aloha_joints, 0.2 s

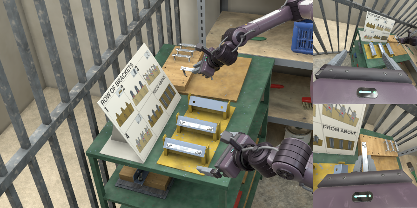R joints 32 64 -51 110 -37 -69 -91, 553 -360 173, 64 -43 -64, -16 -89 43, 15. L joints -34 46 54 137 -68 8 -93, 409 283 340, 66 -55 -51, -46 -83 30, 110. Torso joints 862. Base. Camera 305 1174 1238, 21 -75 -62, -98 -20 -9
[-0.594, 0.805, 0.948, 2.392, -1.194, 0.139, -1.627, 1.00, 0.553, 1.111, -0.884, 1.925, -0.639, -1.203, -1.594, 0.14, 0.862, 0.000, 0.000, 0.000]

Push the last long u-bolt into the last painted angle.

[-0.594, 0.805, 0.949, 2.392, -1.195, 0.139, -1.628, 1.00, 0.548, 0.943, -0.908, 1.951, -0.715, -1.480, -1.606, 0.00, 0.862, 0.000, 0.000, 0.000]
